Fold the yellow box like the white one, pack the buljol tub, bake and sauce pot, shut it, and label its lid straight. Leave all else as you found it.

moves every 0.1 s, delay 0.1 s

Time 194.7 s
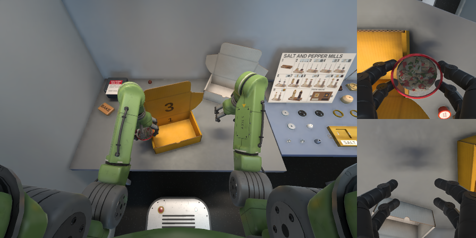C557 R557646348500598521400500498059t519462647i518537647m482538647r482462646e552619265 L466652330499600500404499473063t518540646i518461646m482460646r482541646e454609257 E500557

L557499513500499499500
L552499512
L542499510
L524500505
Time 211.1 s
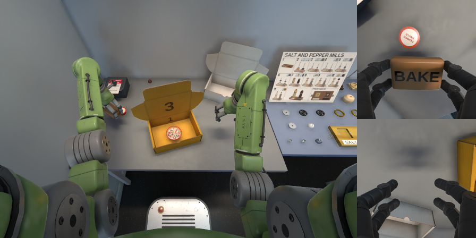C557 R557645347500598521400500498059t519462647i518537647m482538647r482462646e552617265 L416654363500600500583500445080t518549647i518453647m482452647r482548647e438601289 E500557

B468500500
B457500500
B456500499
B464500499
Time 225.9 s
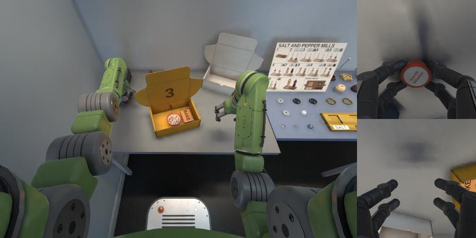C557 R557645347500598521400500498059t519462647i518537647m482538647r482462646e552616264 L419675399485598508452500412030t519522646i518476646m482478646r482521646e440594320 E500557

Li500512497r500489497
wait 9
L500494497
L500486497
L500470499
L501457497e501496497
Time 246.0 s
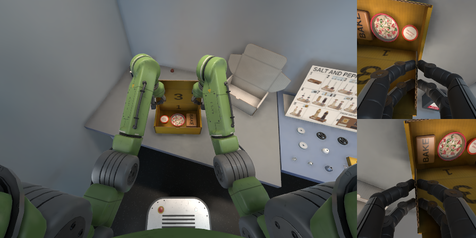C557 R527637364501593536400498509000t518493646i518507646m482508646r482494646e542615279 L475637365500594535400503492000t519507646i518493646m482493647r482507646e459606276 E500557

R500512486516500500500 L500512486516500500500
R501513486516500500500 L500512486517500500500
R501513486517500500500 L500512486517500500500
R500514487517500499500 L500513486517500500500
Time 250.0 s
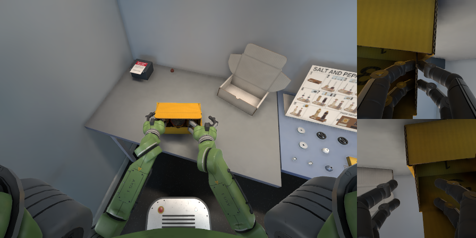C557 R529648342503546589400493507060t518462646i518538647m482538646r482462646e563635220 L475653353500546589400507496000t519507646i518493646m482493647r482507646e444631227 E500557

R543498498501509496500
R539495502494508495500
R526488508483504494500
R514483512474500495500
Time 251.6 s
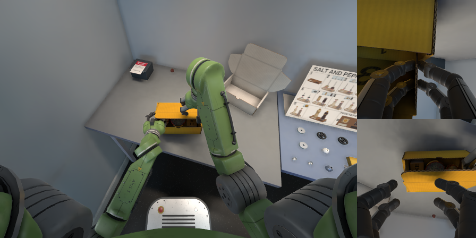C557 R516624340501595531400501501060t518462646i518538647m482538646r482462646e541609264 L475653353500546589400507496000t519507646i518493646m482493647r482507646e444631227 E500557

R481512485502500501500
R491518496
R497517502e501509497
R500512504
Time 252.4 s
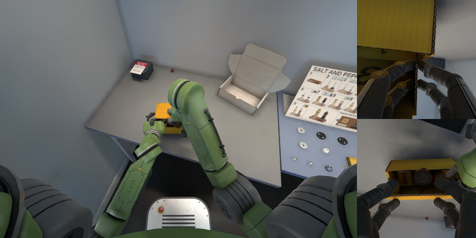C557 R506631335501594534400500501060t518462646i518538647m482538646r482462646e540616259 L475654353500546589400507496000t519507646i518493646m482493647r482507646e444631227 E500557

Lt500494498i500508497m500509497r500492497
Lt500501500i500501500m500501500r500499500
Li500499500m500499500r500501500
Lt500501500i500498500m500499500r500501500
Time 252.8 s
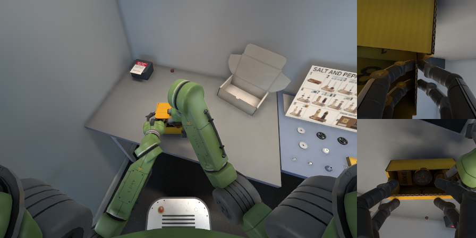C557 R506631335501594535400500501060t518462646i518538647m482538646r482462646e540616259 L475654353500546589400507496000t519508647i518493646m482492647r482508646e444631227 E500557

Lt500501499i500497499m500498499r500502499
Lt500502499m500498499r500503499
Lt500509500i500492500m500490499r500509500
Lt500516500i500486501m500486500r500514501
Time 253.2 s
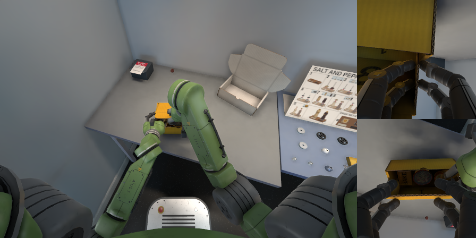C557 R506631335501594535400500501060t518462646i518538647m482538646r482462646e540616259 L475654353500546589400507496004t518511646i518490646m482490647r482510646e444631227 E500557

Lt500522499i500482501m500482500r500518501
Lt500519499i500481500m500482500r500519500
Lt500515500i500481500m500481500r500519500
Lt500514501i500481500m500481500r500519500
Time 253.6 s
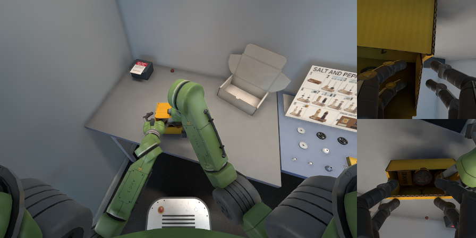C557 R506631335501594535400500501060t518462646i518538647m482538646r482462646e540616259 L475654353500546589400507496043t518533646i518473647m482473647r482528647e444631227 E500557

Lt500515501i500481500m500481500r500519500
Lt500512500i500485500m500485500r500514500
hold
Lt500503500
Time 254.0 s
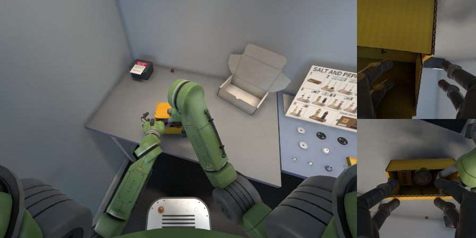C557 R506631335501594535400500501060t518462646i518538647m482538646r482462646e540616259 L475654353500546589400507496083t518550647i518451647m482451647r482549647e444631227 E500557

hold
hold
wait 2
L500497495
L500493488
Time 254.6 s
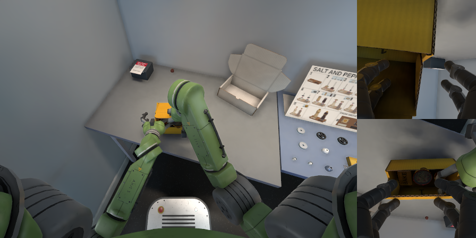C557 R506631335501594535400500501060t518462646i518538647m482538646r482462646e540616259 L475654353500546589400507496090t518553647i518447647m482447647r482552647e444631227 E500557

L500489480
L500486474
L491487476500498501500
L475491485501495502500
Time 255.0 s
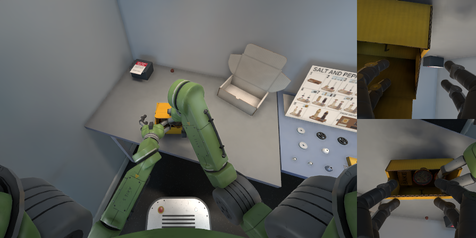C557 R506631335501594535400500501060t518462646i518538647m482538646r482462646e540616259 L475650345500546589400507496090t518553647i518447647m482447647r482552647e440629221 E500557

L462496493501492504500
L456498498500491505500
L462494503493492505500
L475488509482496505500
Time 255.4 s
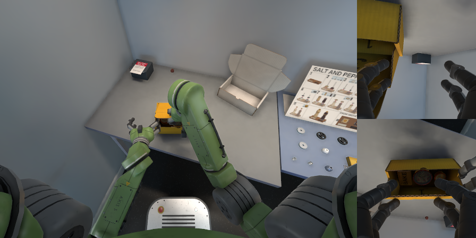C557 R506631335501594535400500501060t518462646i518538647m482538646r482462646e540616260 L460647341489545589401502487090t518553647i518447647m482447647r482552647e440626214 E500557

L488483513474500505500
L495481515470502505500
L497482520469503503500
L498487527471503499500
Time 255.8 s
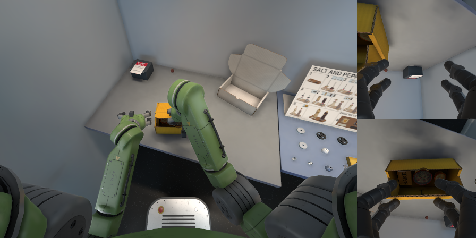C557 R506631335501594535400500501060t518462646i518538647m482538646r482462646e540616260 L452642346483571569401490486090t518553647i518447647m482447647r482553647e449623232 E500557

L499494535475504495500
L501503542480504491500
R500503497499500500500 L502511546483504488500
R500508493498500500500 L503514548484504487500
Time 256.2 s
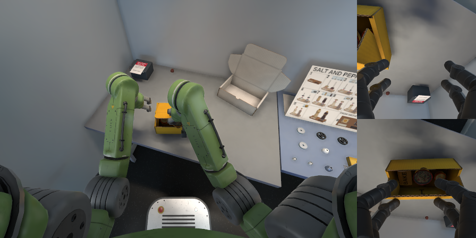C557 R506631335501594535400500501060t518462646i518538647m482538647r482462646e540616259 L452640360492592539400493496090t518553647i518447647m482447647r482553647e453612265 E500557

R500514489496500500500 L508514547485504487500
R500519487495500500500 L516515543486503489500
R501522487494500500500 L528515534489502492500
R501524488494500500500 L540513523493501495500
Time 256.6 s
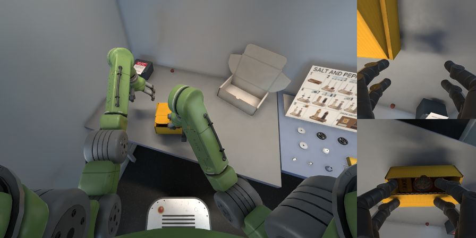C557 R506637331501595530400500501060t518462646i518538647m482537646r482462646e541618256 L456646380511598516401511501090t518553647i518447647m482447647r482553647e451599294 E500557

R501524489494500500500 L548513514495501498500
R501524490494499500500 L550513511496501499500
R501523492494500500500 L550514511496500499500
R500521495494500500500 L549515512496500498500
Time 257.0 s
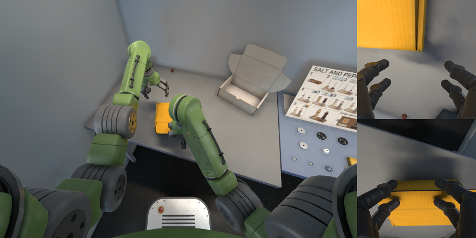C557 R506647326501598522400500501060t518462646i518538647m482538646r482462646e543622255 L475651388516599505401516501090t518553647i518447647m482447647r482553647e457592308 E500557

R500515497496500500500 L540519507497501499500
L524524499
Rm500501501 L511527494500500499500
L503524492
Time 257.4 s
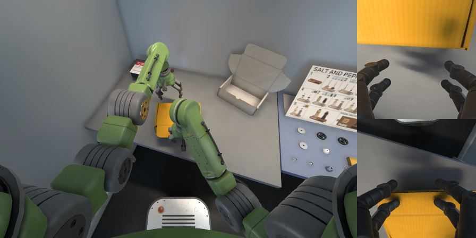C557 R506654324500599516400500501060t518462646i518538647m482538646r482462646e543624254 L491658391517599500401517501090t518553647i518447647m482447647r482553647e465588315 E500557

L500516493
hold
hold
Le501512501
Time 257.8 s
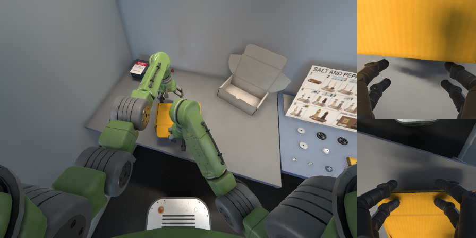C557 R506654325501599516400500501060t518462646i518538647m482539647r482462646e543624255 L492665389518598500402518501090t518553647i518447647m482447647r482553647e466592314 E500557

Rm500499499
hold
hold
hold
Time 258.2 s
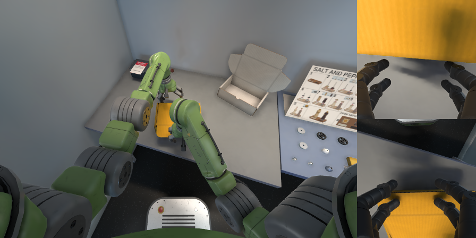C557 R506654325500599516400500501060t518462646i518538647m482538647r482462646e543624254 L492665389518598500402518501090t518553647i518447647m482447647r482553647e465593314 E500557

R500506499e499499501 L499499496e500510499
R499513499499500500500e501499499 L498499494e499512496
R499520498e501499499 L498500493e499508496
R499523499499500500500 L498499495e499503497
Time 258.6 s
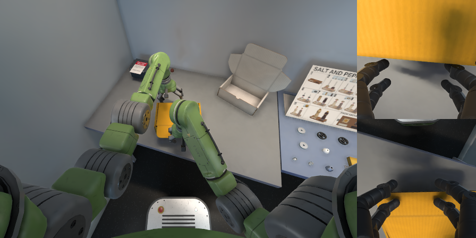C557 R506656325501599515400500501060t518462646i518538647m482537646r482462646e543623254 L491665388518598500402518501090t518553647i518447647m482447647r482553647e465596312 E500557

R499524499m500501501e500506500 L499500496e500502499
R499523499
R500522499m500502501
R500521500m500503501
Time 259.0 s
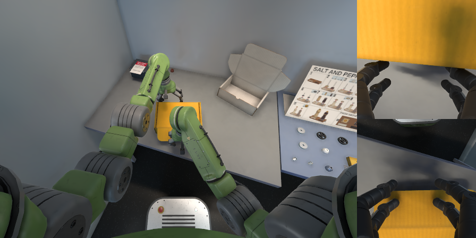C557 R505665325501599514400500501060t518462646i518538647m482536646r482461646e544625253 L491665387518598500402518501090t518553647i518447647m482447647r482553647e465598312 E500557

R501518500r500501500
R501514500m500503501
R500509500500500500500m500502501
hold
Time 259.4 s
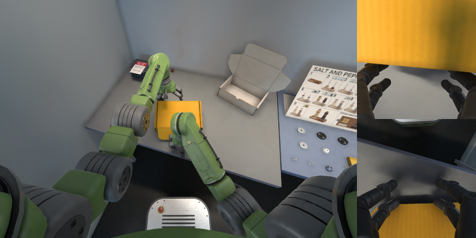C557 R505673325500599514400500501060t518462646i518538647m482538646r482462646e545628252 L491665387518598500402518501090t518554647i518447647m482447647r482553647e465597311 E500557

hold
hold
R501498500 L500501499
R501498501r500500501 L500503500
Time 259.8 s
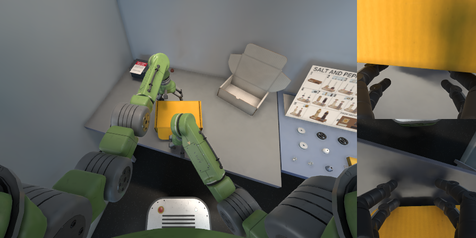C557 R505674325500599514400500501060t518462646i518538647m482539647r482462646e545629251 L491665387518598500402518501090t518554647i518447647m482447647r482553647e465597311 E500557

R500497501 L500504500t501499500
R500497502 L500505501t501498499
R501497502 L500506501500499500500
R501496502m500500499 L500505501
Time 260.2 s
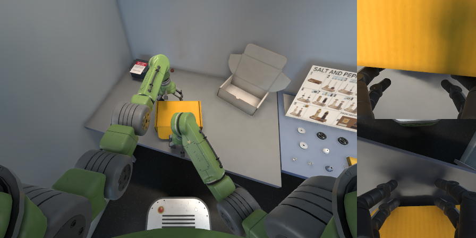C557 R506673325500599514400500501060t518462646i518538647m482539647r482462647e545628252 L491667388518598500402518501090t518553646i518447647m482447647r482553647e465597312 E500557

R501496502500499500500 L500505500
R501496503 L500505501
R501495506r500500499 L500505500t500498501
R500494509 L500504500
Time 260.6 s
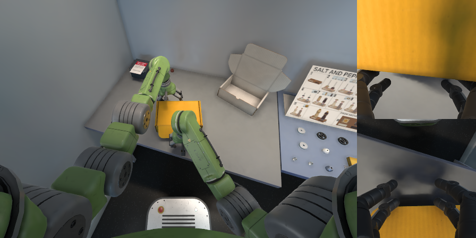C557 R506672326500599514400500500060t518462646i518538647m482538646r482462647e544628252 L491670389518598500402518501090t519553646i518447647m482447647r482553647e465597313 E500557

R500493511
R500491512
R500488512m500501501r500501500 L500499497500500501500
R500486511500501500500
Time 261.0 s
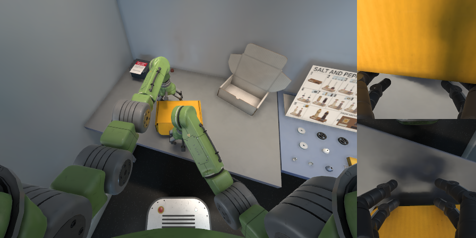C557 R506670330500599513400500500060t518462646i518538647m482538646r482461646e543627255 L491671389518598500402518500090t518553647i518447647m482447647r482553647e465597314 E500557

R500486509 L500499497
R500487507499500500500
R499491504 Lt501499500
Li500501500
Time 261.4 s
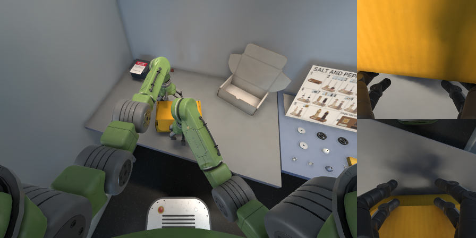C557 R506665333500599512400500500060t518462646i518538647m482538647r482462646e541624260 L491671389517598500402517500090t518552647i518447647m482447647r482553647e465597314 E500557

Lt501500500
hold
R500497501r500501500
R501493502500500500500m500501500 L500499498500500500500t500499500
R502488504499499500500 L500500498
R502484505497499500500 L500501498t499499500
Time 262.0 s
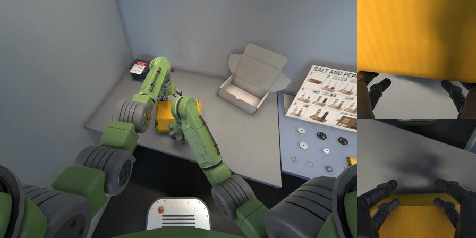C557 R506664334500599511400500500060t518462646i518538647m482538647r482462647e540623261 L491671389517598500402517500090t519553647i518447647m482447647r482553647e465597314 E500557

R501482506496500500500r500501500
R501484509 L500500498
R500488512m500500499 L500500498t500501500
R500493513501500499500
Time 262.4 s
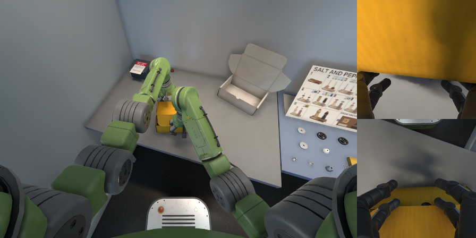C557 R506658336500600507400500499060t518462646i518538647m482539647r482462647e539619265 L491672389517598500402517500089t518552647i518447647m482447647r482553647e465597314 E500557

R500498514503500500500
R500501514504500500500
R500503512505500500500m500499500
R500508507506500500500
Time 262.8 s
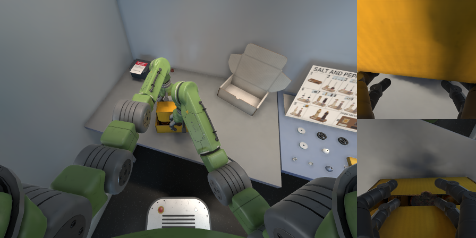C557 R506657342500600510400500499060t518462646i518538647m482539646r482463647e537618269 L491672389517598500402517500090t518553647i518447647m482447647r482553647e465597314 E500557

R500512503507500500500 Li500499500
R500514501508500500500m500499501r500499500
R501514502507500500500
R501514502506500500500
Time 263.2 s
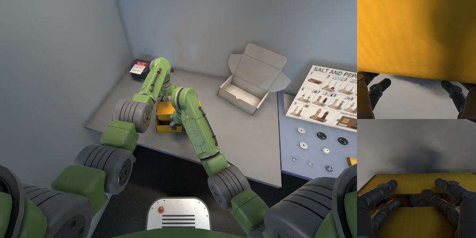C557 R506662345500598520400500499060t518462646i518538647m482538646r482462646e538623266 L491672389517598500402517500090t518553647i518447647m482447647r482553647e465597314 E500557

R500511502504500500500 L500500498
R500507502502501500500
hold
Rm500498500
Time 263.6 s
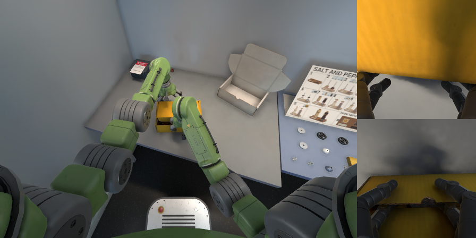C557 R506666346500596527400500498060t518462646i518538647m482539647r482461646e540627262 L491672390517598500402517499090t518553647i518447647m482447647r482553647e465597315 E500557

L500500497i500499499
Rr500501501 Lt500497500i500502500m500502500r500498500
R501502501 Lt500491500i500508500m500508500r500492500
R502503501499500500500 Lt500488500i500512500m500511500r500489500
R502503501500500500500r500502500 L500499500i500512500m500511500r500489500
